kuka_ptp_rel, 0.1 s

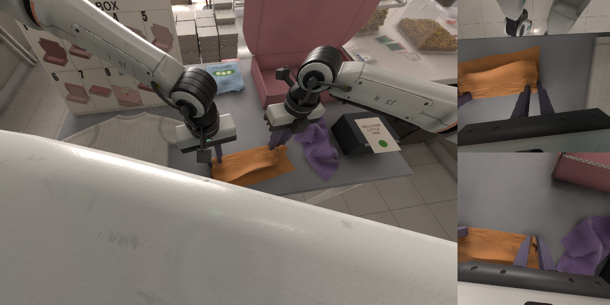R joints 78 25 -88 99 -99 87 -136, 429 -60 813, -2 4 -100, 50 -87 -5, 20. L joints 108 32 -124 128 -94 60 -57, 326 114 813, 2 -4 -100, -50 86 -5, 20. Torso joints 314. Base. Head 15 62. Camera 131 16 1263, 45 12 -88, 26 -97 0

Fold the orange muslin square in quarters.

R: PTP_REL {A1 -0.01, A2 -0.04, A3 0.11, A4 0.03, A5 0.24, A6 0.01, A7 0.06}
R: GRIP(14.9)
L: PTP_REL {A1 0.05, A2 0.36, A3 0.01, A4 0.25, A5 -0.25, A6 -0.21, A7 0.01}
L: GRIP(15.5)
